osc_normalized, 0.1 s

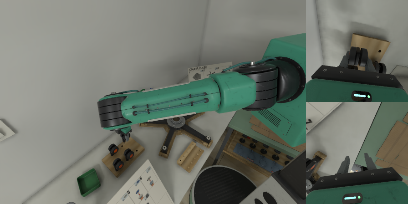R 451 -206 168, 0 0 -100, -45 -89 1, 47. L 423 661 92, -4 5 -100, -83 -55 1, 42. Base. Camera -168 610 852, 74 -19 -65, -29 -95 -5

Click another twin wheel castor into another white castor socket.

[0.002, -0.001, -0.001, 0.000, 0.000, 0.000, 0.14, 0.081, -0.150, 0.027, -0.006, -0.008, 0.077, 0.40, 0.000, 0.000, 0.000]
